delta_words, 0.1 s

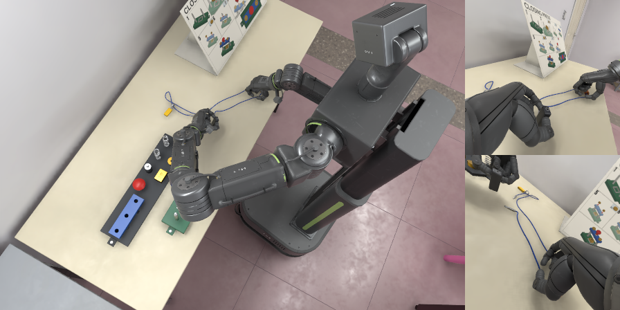R 187 1285 708, -4 99 -11, -89 1 46, 2, tips 15 29 91, 16 50 91, 6 37 59, -8 34 53, -18 33 47. L 41 1236 585, 72 65 23, 35 -6 -93, 7, tips 15 -25 91, 15 -51 93, 5 -38 52, -9 -36 47, -18 -35 43. Base. Camera 1292, 7 94 35, 100 -8 0

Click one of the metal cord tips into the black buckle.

R left 14 up 15 near 2 tipnear 6 ccw 7 tipleft 2 open 4t500497501i499503500m500499503r500500502l500500501 L right 3 up 9 near 24 ccw 7 tipleft 1 close 7t501487494i503513492m500500500r500500500l500500500 B500500500
